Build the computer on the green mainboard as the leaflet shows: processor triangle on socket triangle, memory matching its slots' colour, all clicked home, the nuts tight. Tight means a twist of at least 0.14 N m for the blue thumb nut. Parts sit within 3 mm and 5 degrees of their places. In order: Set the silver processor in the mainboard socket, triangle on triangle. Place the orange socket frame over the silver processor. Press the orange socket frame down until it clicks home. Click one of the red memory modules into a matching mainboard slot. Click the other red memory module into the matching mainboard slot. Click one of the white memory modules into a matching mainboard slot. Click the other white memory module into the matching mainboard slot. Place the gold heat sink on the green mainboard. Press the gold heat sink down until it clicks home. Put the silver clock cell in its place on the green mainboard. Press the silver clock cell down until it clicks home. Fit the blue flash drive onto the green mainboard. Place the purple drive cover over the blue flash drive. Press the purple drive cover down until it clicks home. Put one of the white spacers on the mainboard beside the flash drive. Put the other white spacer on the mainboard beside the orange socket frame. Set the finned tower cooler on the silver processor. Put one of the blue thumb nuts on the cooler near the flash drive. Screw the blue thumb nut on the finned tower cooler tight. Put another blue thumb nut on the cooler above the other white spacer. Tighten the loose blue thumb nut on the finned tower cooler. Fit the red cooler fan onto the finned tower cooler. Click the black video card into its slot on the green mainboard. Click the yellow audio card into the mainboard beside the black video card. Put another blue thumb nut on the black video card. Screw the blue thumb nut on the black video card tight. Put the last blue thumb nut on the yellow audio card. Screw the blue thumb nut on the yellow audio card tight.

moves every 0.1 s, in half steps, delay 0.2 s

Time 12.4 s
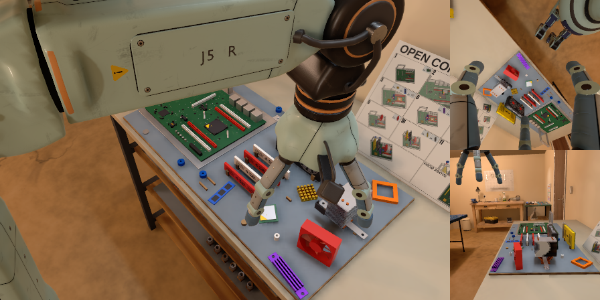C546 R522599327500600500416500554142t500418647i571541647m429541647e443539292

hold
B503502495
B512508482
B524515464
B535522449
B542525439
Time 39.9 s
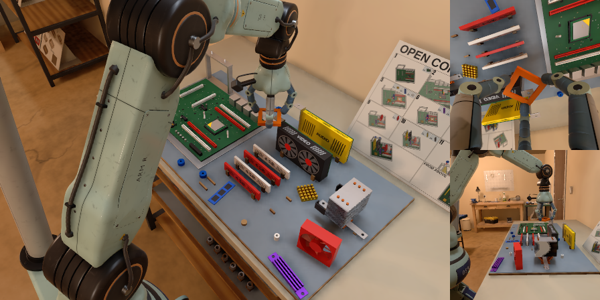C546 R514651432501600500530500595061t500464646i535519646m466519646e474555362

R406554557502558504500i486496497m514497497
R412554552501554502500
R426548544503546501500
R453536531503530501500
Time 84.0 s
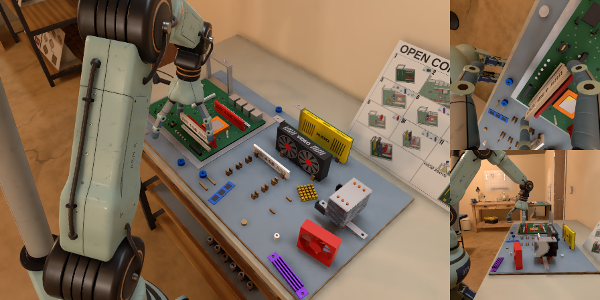C546 R465661432479596484576526560142t500419647i572540646m427541646e464555368

Rm524497506
Ri475497506m525497506
Ri475496506
Rm526497506
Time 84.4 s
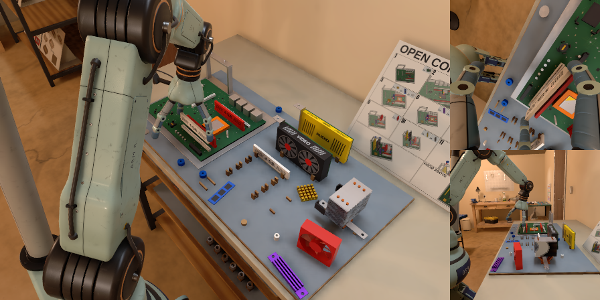C546 R465661431479596484576526560142t500419647i572541646m428541646e464555368

Ri474496506
R500502500500498500500m527497506
R500506500i473496506
R500510500i473495506
R500510500i472495506m528496506
R500508500
R500508500
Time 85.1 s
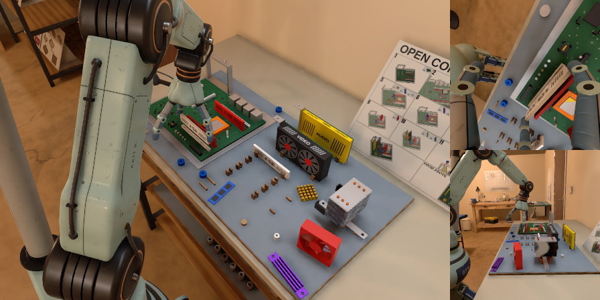C546 R465662431479596483575527560142t500419647i572541646m428541646e464556369

R500510500i471495506m529496506
R500510500i471495507
R500508500m530496507
R500508500i470494507
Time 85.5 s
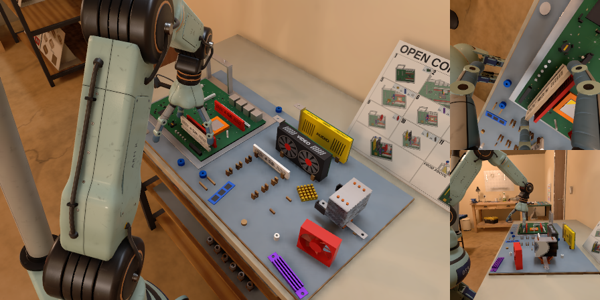C546 R465664431479596483575526560142t500419647i572541646m428541646e465556370

R500506500
R500504500i469494506m531496506
R500504500
R500506500m532495506
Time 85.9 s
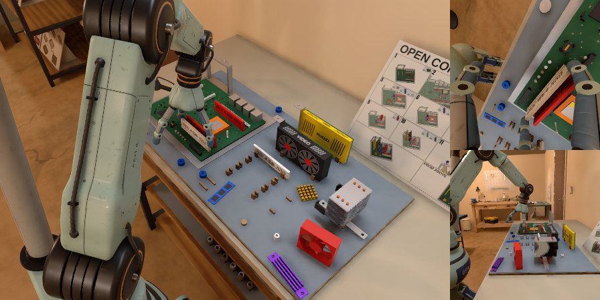C546 R465666431480596483575526560142t500419647i572541646m428541646e465557371

Ri468494506
R500500500m533496506
hold
Ri467495506
Rm534495506
hold
Ri466495506
hold
R499506498i465495506m535495506
R499508498
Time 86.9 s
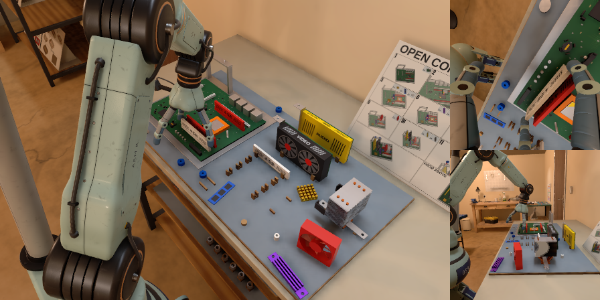C546 R465666431480597484575526560142t500419647i572540646m428541646e465557371

R500510500m536495506
R500514500i464495506
R499516498
R497516499i463496505
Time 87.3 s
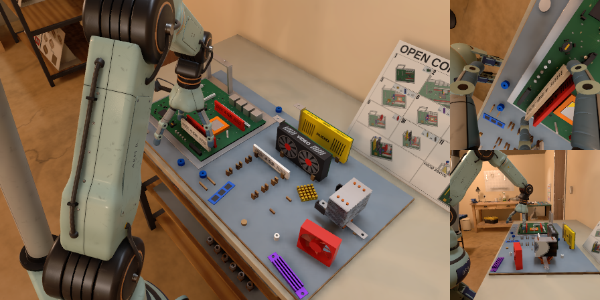C546 R465667432481597484576525561142t500419647i572540646m428540646e465557371

Rm537495505
R499514498
Ri463496506m538495506
hold
R499510498t500492496i471501505m530500505
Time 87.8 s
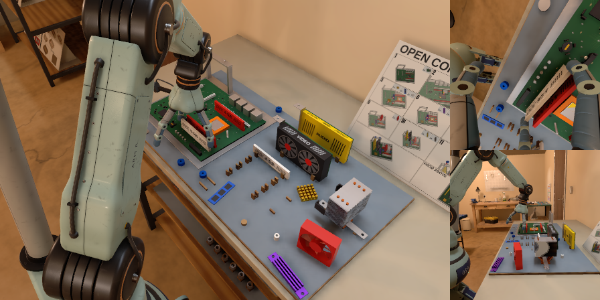C546 R465667432481597485576524561142t500419647i572540646m428540645e465557371

R499504498i472502505m528501505
R499502498i473503504m527502504
Ri474503504m526502504
Ri475502504m525501504
R503502501i477502504m524501504
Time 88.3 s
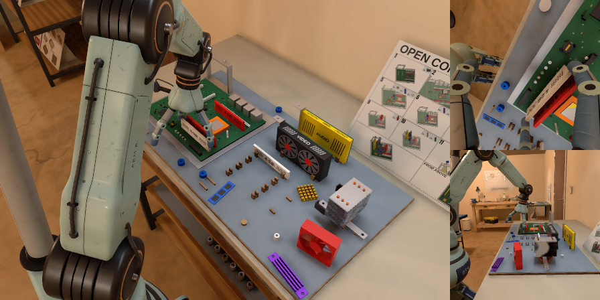C546 R464667431480597484575525561142t500411643i572543645m428543645e465557371

Ri478502504m522501505
R503502501498500501500i479502504m521502505
Rm520502505
Ri481502504m519502504
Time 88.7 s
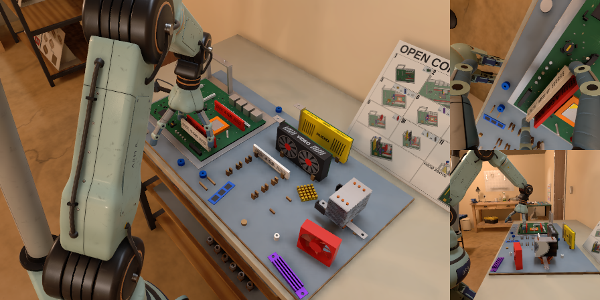C546 R464667431480597483575526561142t500411642i572544644m428544644e465557371

Ri482502504m518501504
Ri483502504m517501504
R504498503t500498498i485503503m514503503
R504484503i487504503m512503502
R504470503t500498499i488504503m510503502
R504464503i489503503m509503502
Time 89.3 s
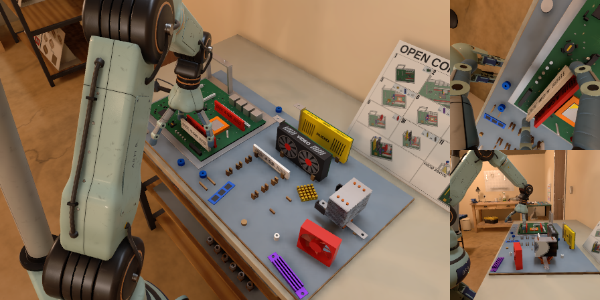C546 R464666431480596483575527560142t500410641i573545644m428545644e465557371

R511470495i492503501m507503501
R530484485i509498497m490499497
R556494474i515498496m486498496
R582500463i514498496m486498496
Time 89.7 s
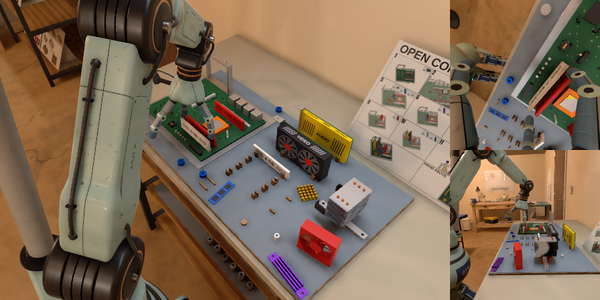C546 R469660429480596483575527560142t500409641i568547645m431547645e465555367

R598504455501500497500i508499497
R605510451
R604512449m499500499
R603512450
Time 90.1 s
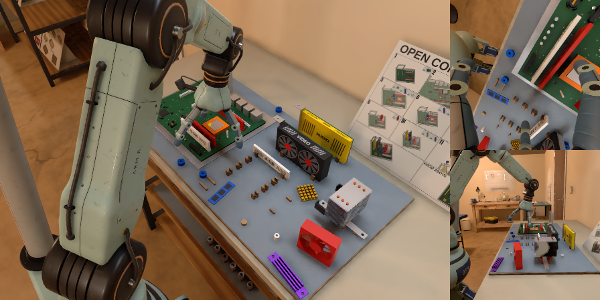C546 R490661419480597484575526560142t500408641i578546641m421546642e471554363

R602514453501498497500
R589514459
R572510465
R546508476
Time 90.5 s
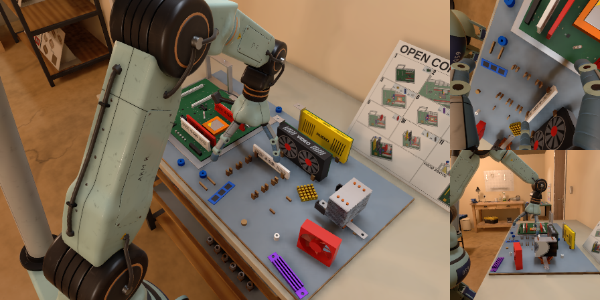C546 R509663410480597485575525561142t500408641i579546641m421546641e479556360

R527506486
R512502496
hold
hold
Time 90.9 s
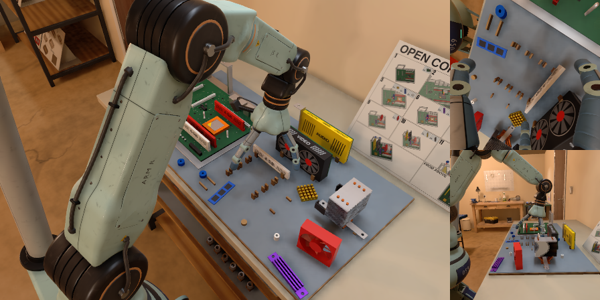C546 R516664407481597484575525561142t500408641i579546641m421546641e482557360

hold
hold
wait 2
R498508496502502499500
R496518493
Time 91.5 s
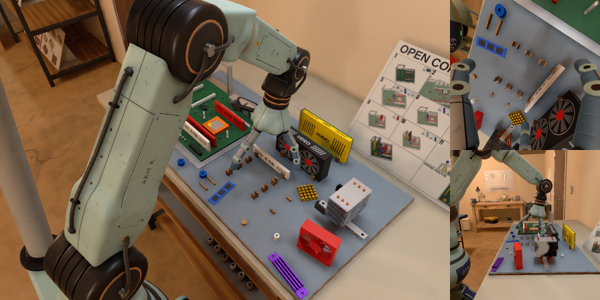C546 R516665407481597484575525561142t500408641i579546641m421546641e482557360

R496522493
R498522496
R497516499
R497510499
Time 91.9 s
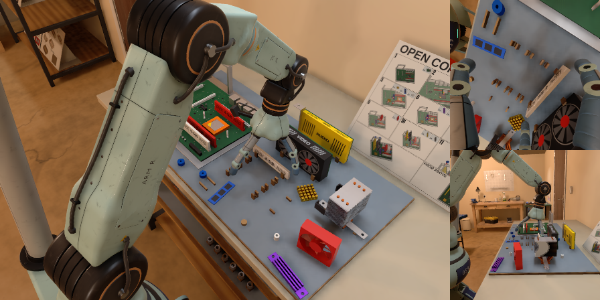C546 R516669405481597485576524561142t500408641i579546641m421546641e482557360

hold
R499502498
hold
R500500500
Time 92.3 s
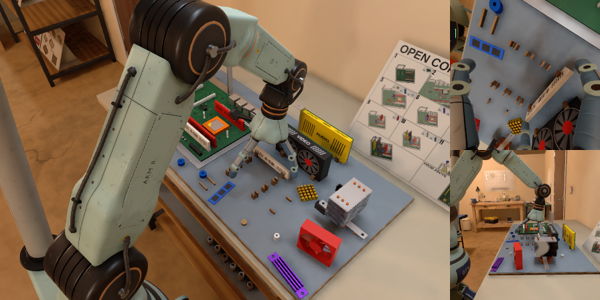C546 R515670405481597485576524561142t500408641i579546641m421546641e482558361

Rt500506504i496497504m505497504
Ri491495506m509495506
Rt500505503i495497503m504497503
Rt500504502i494497503m505497503
Ri499499501m500500499
